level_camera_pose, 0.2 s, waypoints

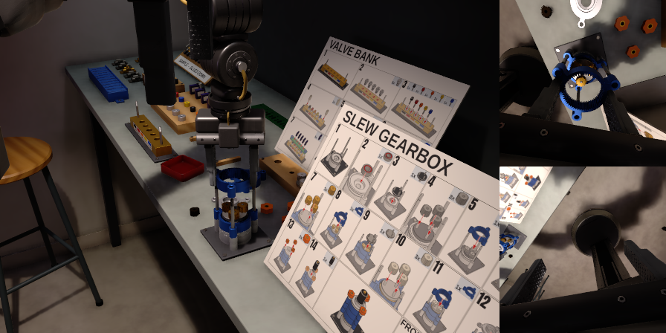R -56 123 424, 0 100 0, -16 0 -99, 110. L -35 436 807, 1 100 0, 100 -1 -6, 58. Camera 567, -1 46 89, 100 1 0
R486531356500600500484500401110 L491609452501600500600499494058

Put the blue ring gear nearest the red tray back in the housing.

L491611452501600500600499494052
